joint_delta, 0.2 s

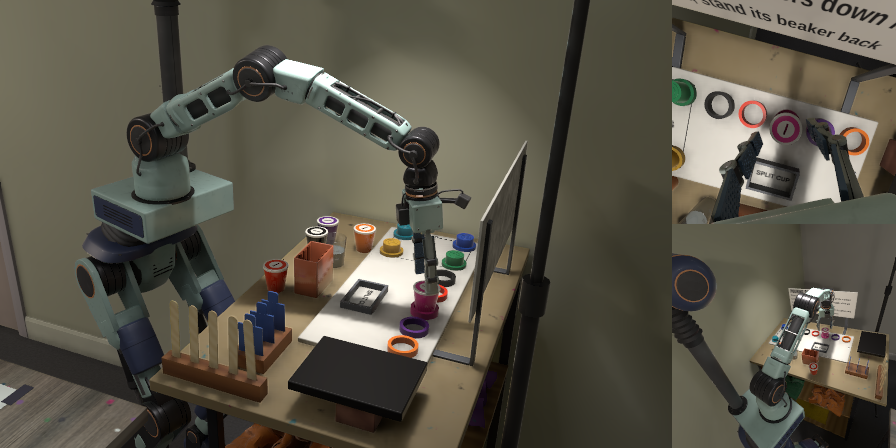R joints -6 54 13 61 -8 60 -30, 682 166 101, 9 9 -99, 73 -69 0, 78. Torso joints 328. Base. Camera 1317 -922 775, -57 71 -41, 77 64 2

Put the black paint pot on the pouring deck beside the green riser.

R489439491572509490557500 B500500500
